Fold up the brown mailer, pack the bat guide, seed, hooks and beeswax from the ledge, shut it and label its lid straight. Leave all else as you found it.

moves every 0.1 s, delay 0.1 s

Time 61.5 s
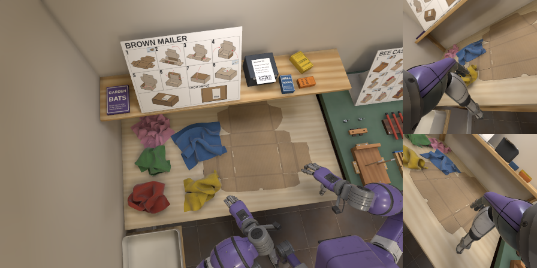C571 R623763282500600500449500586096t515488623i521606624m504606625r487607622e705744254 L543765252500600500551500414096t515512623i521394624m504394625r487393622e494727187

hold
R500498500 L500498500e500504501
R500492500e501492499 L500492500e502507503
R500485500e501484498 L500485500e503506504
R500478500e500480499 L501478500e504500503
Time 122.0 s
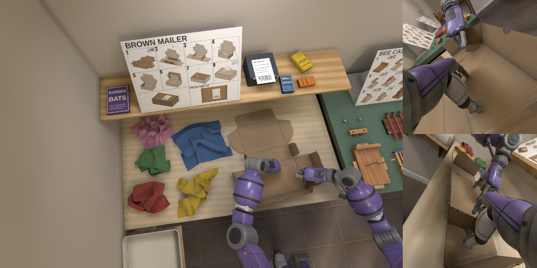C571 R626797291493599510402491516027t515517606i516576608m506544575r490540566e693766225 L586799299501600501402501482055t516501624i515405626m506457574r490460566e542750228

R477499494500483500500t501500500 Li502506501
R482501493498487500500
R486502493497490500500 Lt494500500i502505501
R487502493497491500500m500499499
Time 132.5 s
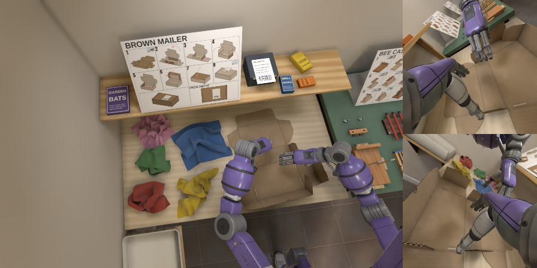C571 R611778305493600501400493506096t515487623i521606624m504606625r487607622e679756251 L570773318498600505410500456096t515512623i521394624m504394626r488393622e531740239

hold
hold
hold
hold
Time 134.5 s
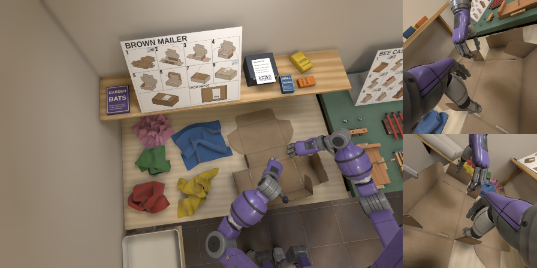C571 R615779315496600500400496493027t515525624i521567625m504567625r487568622e674748258 L582775293498600503447501415080t515500624i521406625m504405625r488405622e522754220

R503500507t501506499i500497499m500498499 L508507488499488499500
R503500507500498499500t500496501i500503500m500501500 L509511492499489500500
R503500508500497499500 L509513495500489500500
R503500508500497499500 L508516498500488500500
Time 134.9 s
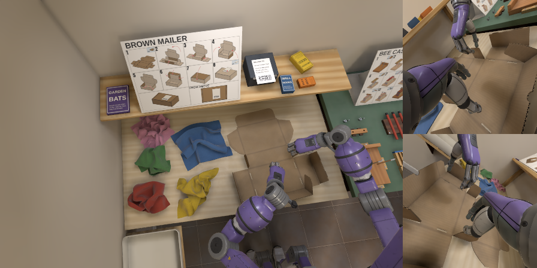C571 R616779319498600500401498488020t516530624i521564625m504566625r487567622e672745260 L586778287499600501465501406080t515500624i521406625m504405625r488405622e525758218

R503501507500497499500i500502501 L508518500500488500500
R503500507501497499500 L507520501499488500500
R502500507501497499500 L505520502500488500500
R502500508500497500500 L503520501500489499500
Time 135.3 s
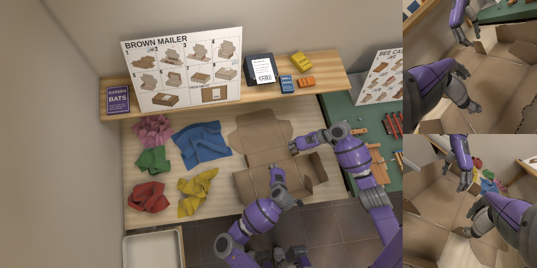C571 R617779322499600500401499484025t515527624i521567626m504567625r487567622e670741263 L589786287499600500482500402080t515500624i521406625m504405625r488405622e531763216

R503500508500497500500 L502520500500488499500
R503500508500498499500 L501520500500488500500
R503500507500498499500 L500519500500489500500e507507495
R502500504 L500513500500493500500
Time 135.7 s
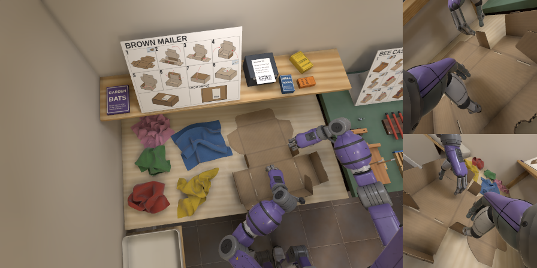C571 R618779325499600500402499480025t515527624i521567626m504567625r487567622e666736265 L589794287500600500498500400080t515500624i521406625m504405625r488405622e536768214

hold
hold
hold
R500510501t500505500i500495500m500496501r500496500 L500504500
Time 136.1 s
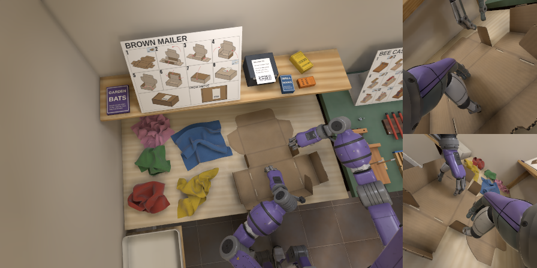C571 R619779326500600500402500479025t515527624i521567626m504567625r487567622e665734266 L589797287500600500504500400080t515500624i521406625m504405625r488405622e537769213

R499519502 L499509500
R499523502t500502500i500498500m499500500 L499512500
R499520502t500507498i500495499m500498499 L500511500
R497513501t500501500i500499500 L500511499
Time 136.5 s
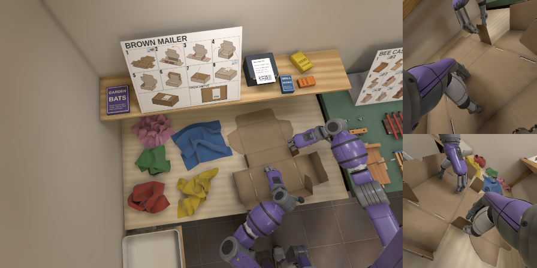C571 R619786326500600500402499479018t515531624i521563626m504564625r487563622e662734266 L589799288500600501504501400080t515501624i521406625m504406625r488405622e537770212

R496505501m500498500
R497501501
Ri500501500 Lm500498501
Rt500499500 Lt501499501
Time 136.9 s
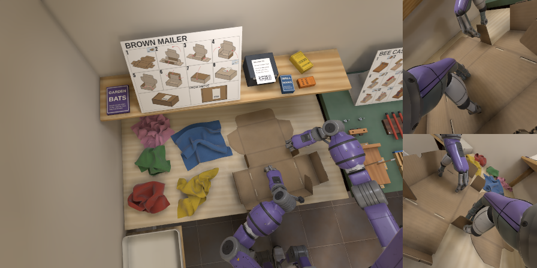C571 R617789326500600500402500479015t515532624i521562626m504563625r487563622e660733266 L589799288500600501504501400080t515502624i521406625m504407624r488405622e537770212

R500500501t500502500i500496500m500497500r500497500 Lt501498501m500497501
Rt500505500i500494500m500495500r500495500
Ri500494500m500495500r500495500
Rt500505500i500494500m500495500r500495500 Lm500496502
Rt500504500i500494500m500495500r500495500
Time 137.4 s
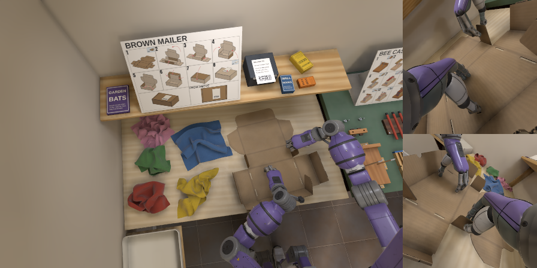C571 R617789326500600500402500479007t515535624i521557626m504558625r487559622e660734266 L589799288500600501504501400080t515501624i521406625m504407625r488405622e537770212

Rt500504500i500495500m500495500r500495500
R500500501501500500500i500496499m500495500r500495500
R501499498506500501500t501509496i499494497m500498498r500493500 Lt501498501m500495501
R502498494511500502500t502519492i499489495m501497497
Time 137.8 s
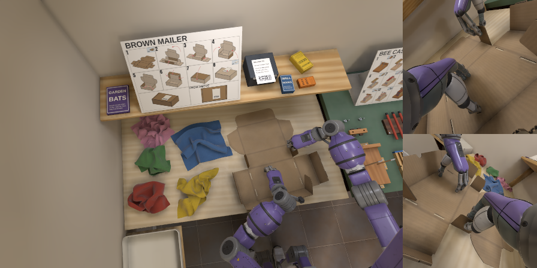C571 R617788326500600500402500479001t515537625i521552626m504553626r487554622e661734266 L589799288500600501504501400080t515501624i521406625m504407625r488405622e537770212

R503497491514500503500t503527487i499486493m501495496r501495498
R502497489516500504500i499487495m500496498r502493497 Lm500494501
R502497487517500504500t503525489i498487494m500496498
R503497486518500504500 Lt502498500
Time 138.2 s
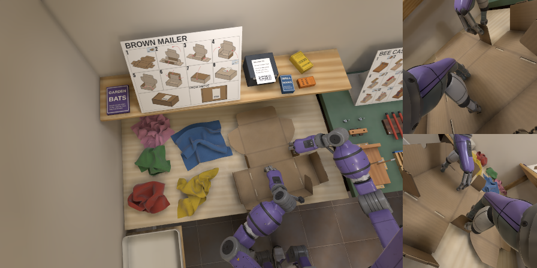C571 R618787324497598517402500479000t515539624i523551625m504552624r487552623e674749258 L589799288500600501504501400080t514501625i521406625m504407625r488405622e537770212

R503498487517500504500 Lm500493501
R503499487516499504500r501493496 Lt502497500
R503500487515499504500 Lm499492501
R502501486515500503500
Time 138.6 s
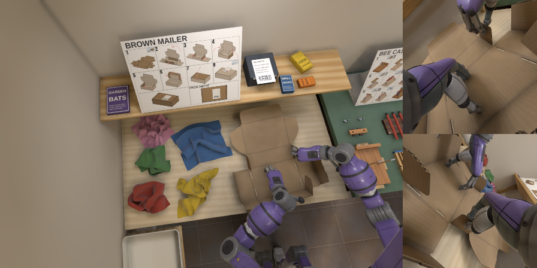C571 R620786319491589545402500479000t515539624i521551625m504552624r487552623e686759247 L590799288500600501504501400080t514502624i521406625m505407625r488405622e537770212

R502502486513500503500 Lm499491501
R503504485512500503500 Lt503496500
R504505484510500502500
R504507484508500502500 Lm499490500
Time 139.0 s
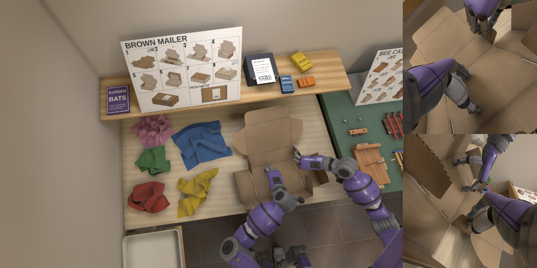C571 R621786314487577562402500479000t515539624i521551625m504552624r487551622e693765236 L590799288500600501504501400080t514502624i521406625m505407625r488405622e537770212

R503509485505500502500t504525489m500497499r501495498
R503512486503500501500 Lt503495501
R503513488 Lm498492501
R503515489 Lt503495501m498493501
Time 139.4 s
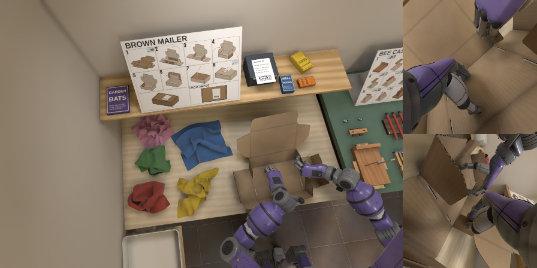C571 R622787309485571569402500479000t514539624i521551625m504552624r487551622e698768227 L590799288500600501503501400082t514502624i521406625m505405625r488405622e537770212

R502515492t507525489m500498499
R502514494 Lm498494501
R501512497 Lt504495501
Lm498495501
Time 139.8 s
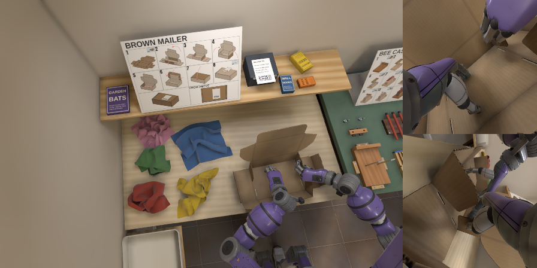C571 R623791304484569570402500478000t513539624i521551625m504552624r487551622e700769223 L590799288500600501503501400082t514501624i521406625m504404625r488405622e537770212

R501508501t509525489r501495497
hold
Lm498496501
Rt508524490r501496498
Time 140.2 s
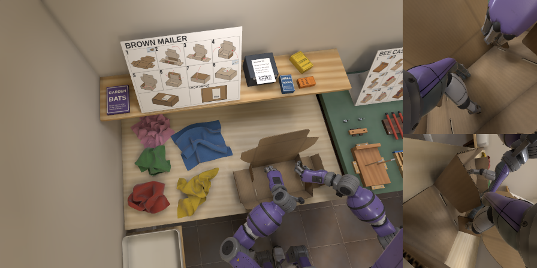C571 R623791304484569570402500478000t513539624i521552625m504552624r487551621e700769223 L590799288500600501503501400082t514501624i521406625m504404625r488405622e537770212

R502510499497500499500t508520492i499488495m500499500r501497498 Lt505494501
R504514496497498499500t508517494i499490496m500500501 Lt505495502i500499500
R505516496496494499500t508515495i500491497m500501501r500498499 L498506500t505497502i500497500m498493501r500498500
R504515499496491499500t507514495r500499499 L498499499t505495502i500501500m499496501r500501500
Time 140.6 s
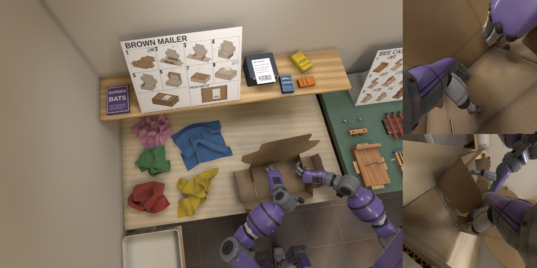C571 R623793303484570569403500477000t514539624i520552626m504553625r488552621e701769222 L590799288500600501503501400082t514502624i521406625m504404625r488405622e537770212

R502510502497493499500t506512495m500499499 L501482496502500500500t502498500m499498500
Rt505511496i499491496 L505462492506501500500t498496500i500506501m501505500
R501508501498499499500 L516457486509502500500t497493500i500506501m501507499
Rr501500500 L529466481509502500500t497503499i500499500m501501499e512502506
